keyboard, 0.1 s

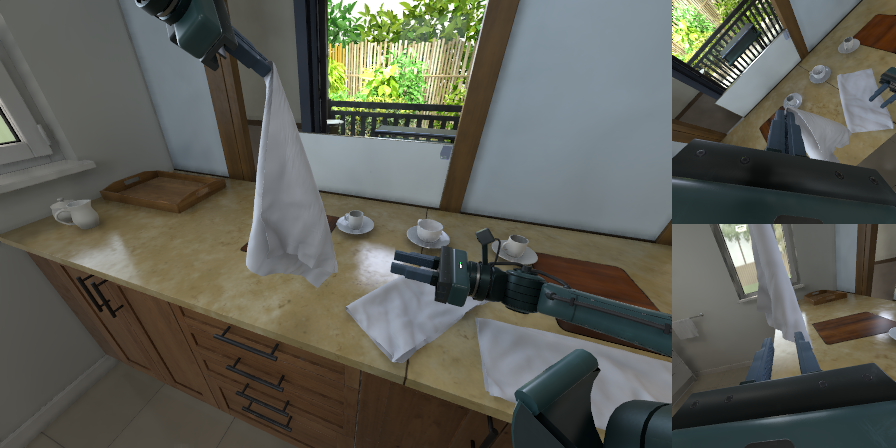R 124 325 394, -93 0 36, 36 1 93, 30. L -116 -7 464, 50 52 69, 33 62 -71, 2. Head -25 31. Camera 532, 0 52 86, 100 0 0

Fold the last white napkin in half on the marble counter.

R> a1 f1 w1 L> f1 s1 k1 q2 l1 x2
